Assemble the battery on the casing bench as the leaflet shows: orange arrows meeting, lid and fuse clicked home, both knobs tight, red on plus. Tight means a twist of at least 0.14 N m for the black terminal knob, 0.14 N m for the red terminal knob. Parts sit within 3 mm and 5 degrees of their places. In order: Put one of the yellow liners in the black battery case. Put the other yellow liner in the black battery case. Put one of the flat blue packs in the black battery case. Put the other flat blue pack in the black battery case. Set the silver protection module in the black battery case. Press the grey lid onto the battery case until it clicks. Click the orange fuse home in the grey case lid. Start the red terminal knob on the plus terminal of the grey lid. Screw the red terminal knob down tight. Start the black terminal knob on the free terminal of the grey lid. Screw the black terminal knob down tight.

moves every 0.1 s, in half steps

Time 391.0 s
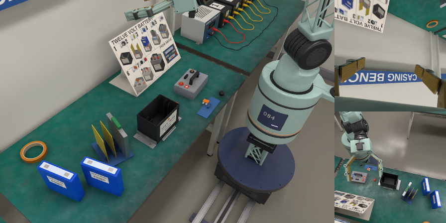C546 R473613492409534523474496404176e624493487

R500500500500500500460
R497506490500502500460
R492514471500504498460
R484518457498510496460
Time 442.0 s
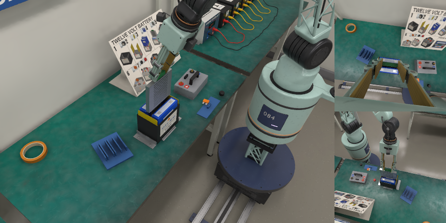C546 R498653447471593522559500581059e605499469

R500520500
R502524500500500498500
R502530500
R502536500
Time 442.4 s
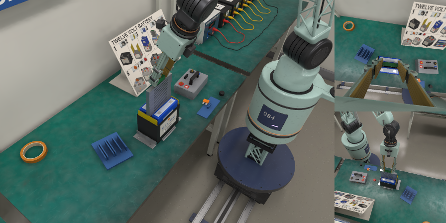C546 R498659448471593522559499581059e601501468

R502540502
R502544500
R502560500
R504576500
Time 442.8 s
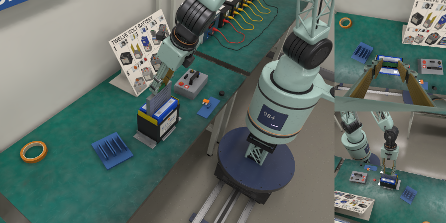C546 R498671448471593522559499580059e594503464

R502586500
R502580500
R500568500
R500550500
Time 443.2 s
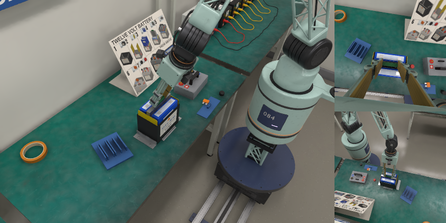C546 R498687448471593522559499580059e583510459

R500532498
R498520498
R498510498
hold
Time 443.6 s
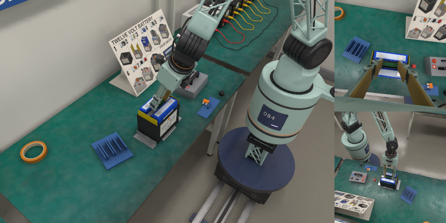C546 R498691447471593522559499580059e579512457

hold
R500498500
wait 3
R500500500500500500510
hold
hold
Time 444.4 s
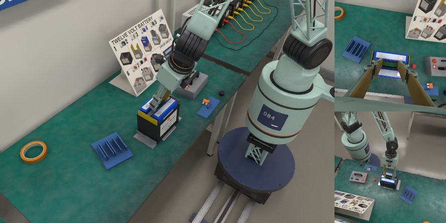C546 R498691447472593522559499581063e578512457

hold
hold
hold
R500494500
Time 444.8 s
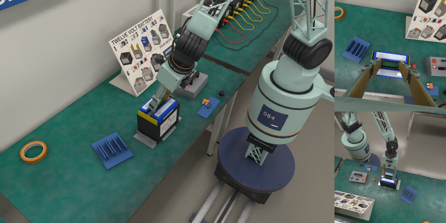C546 R498691447472593522559499581069e578512457

R498480500500500502500
R498464500
R498450500
R500450500
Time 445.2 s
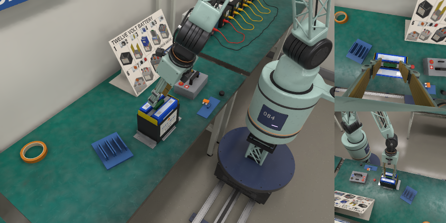C546 R497683447471593522559500581069e584509459

R502464500
R502480500
hold
hold
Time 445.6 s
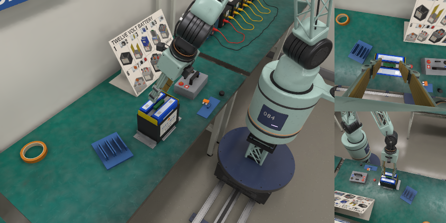C546 R498679447471593522559500581069e588507461

hold
hold
hold
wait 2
B497500500
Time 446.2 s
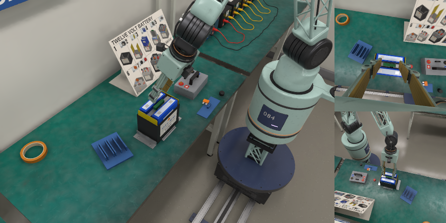C546 R498679447471593522559500581069e587507461

B489500500
B479500500
B470500500
B462500500
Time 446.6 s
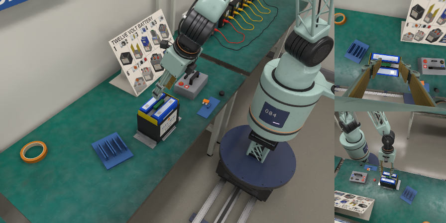C546 R502679453471593522559499580069e592507467

B454500500
B447500500
B442500500
B438500500
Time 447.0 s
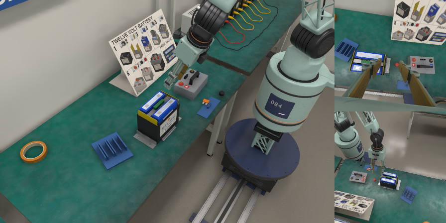C546 R515679471471593522559499580069e604507484

B435500500
B433500500
B433500500
B434500500
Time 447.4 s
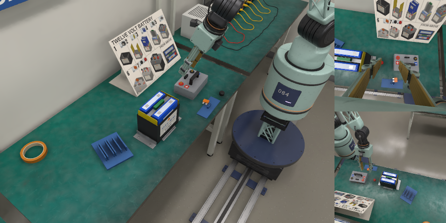C546 R531679493471593522559500581069e621507507

B436500500
B440500500
B444500500
B450500500
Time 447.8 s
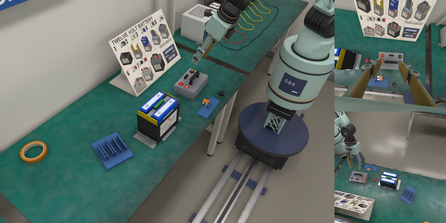C546 R546679514471593522559500581069e636507528

B458500500
B466500500
B475500500
B484500501
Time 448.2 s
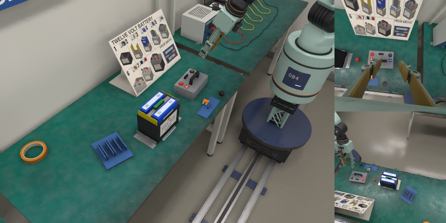C546 R555679527470593521559500581069e645507540

B493500500
hold
hold
hold
